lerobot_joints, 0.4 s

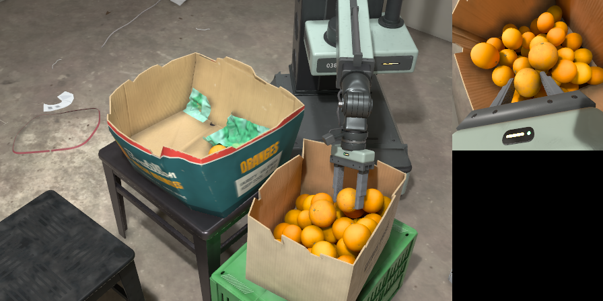R joints 8 18 0 -61 45, 706 -97 488, 48 -7 -87, -71 -61 -34, 63. Torso joints 211. Camera 1711 -391 1563, -75 -2 -66, 0 100 -3
{"j1.pos": 8.4, "j2.pos": 17.9, "j3.pos": 0.2, "j4.pos": -60.8, "j5.pos": 44.6, "grip.pos": 57, "t1.pos": 211.2}

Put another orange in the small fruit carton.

{"j1.pos": 8.4, "j2.pos": 17.5, "j3.pos": 0.1, "j4.pos": -60.7, "j5.pos": 44.6, "grip.pos": 52, "t1.pos": 200.8}
